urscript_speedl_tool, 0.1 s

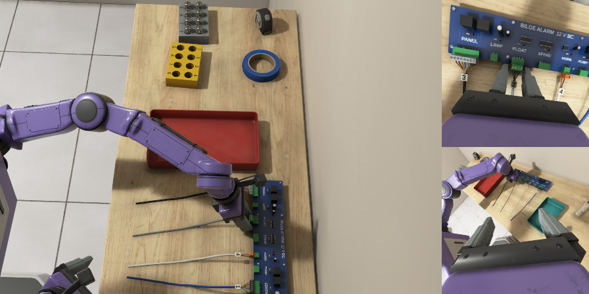R -173 1231 606, 48 61 63, 72 13 -68, 94. L 124 1537 936, 41 91 -1, -1 0 -100, 31. Camera 1559, 3 80 60, 100 -4 0

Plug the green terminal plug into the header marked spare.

speedl(in_tool([0.000, 0.000, 0.000, 0.00, 0.00, 0.00]), a=5) # right
rq_move(0) # right
speedl(in_tool([0.000, 0.002, 0.004, 0.00, 0.00, 0.00]), a=5) # left
rq_move(255) # left
